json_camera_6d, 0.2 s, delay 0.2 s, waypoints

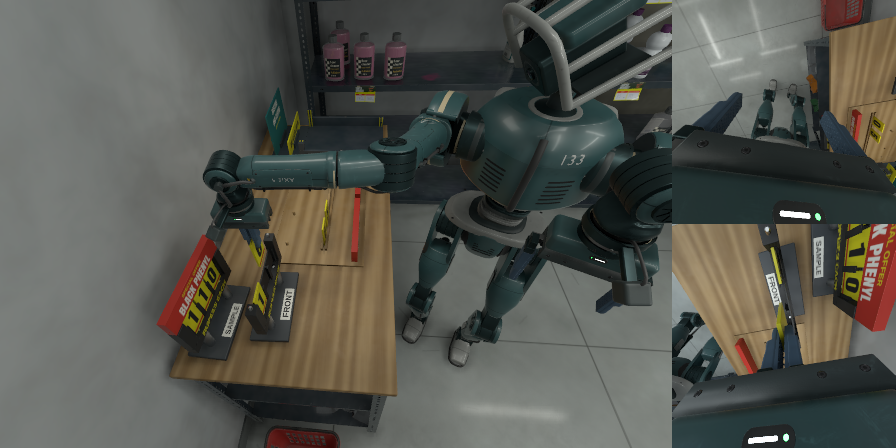R -189 40 717, 6 64 77, -100 -1 8, 4. L 341 97 477, 5 65 76, -87 -35 36, 110. Base. Camera 863, -5 -65 -76
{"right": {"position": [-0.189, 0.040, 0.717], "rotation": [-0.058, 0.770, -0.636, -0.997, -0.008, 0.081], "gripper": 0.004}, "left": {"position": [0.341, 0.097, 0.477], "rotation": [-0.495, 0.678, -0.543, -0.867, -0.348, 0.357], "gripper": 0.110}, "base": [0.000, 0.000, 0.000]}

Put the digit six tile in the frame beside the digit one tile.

{"right": {"position": [-0.193, 0.083, 0.741], "rotation": [-0.059, 0.762, -0.645, -0.997, -0.013, 0.076], "gripper": 0.000}, "left": {"position": [0.341, 0.097, 0.477], "rotation": [-0.495, 0.678, -0.543, -0.867, -0.347, 0.357], "gripper": 0.110}, "base": [0.000, 0.000, 0.000]}
